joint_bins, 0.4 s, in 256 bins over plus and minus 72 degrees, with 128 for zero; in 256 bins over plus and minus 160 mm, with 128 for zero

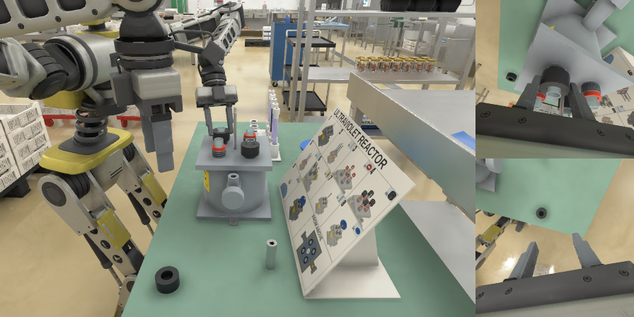R joints 135 65 -121 94 -71 100 -20, 420 -380 331, 0 0 -100, 71 -71 0, 58. L joints 111 38 -114 132 -105 47 43, 364 32 200, 27 -42 -87, 84 54 0, 46. Torso joints 376. Base. Camera 641 -725 523, -26 85 -45, 96 29 1

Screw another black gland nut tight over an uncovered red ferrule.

128 128 128 128 128 128 128 134 112 134 142 109 175 133 28 84 129 128 128 128
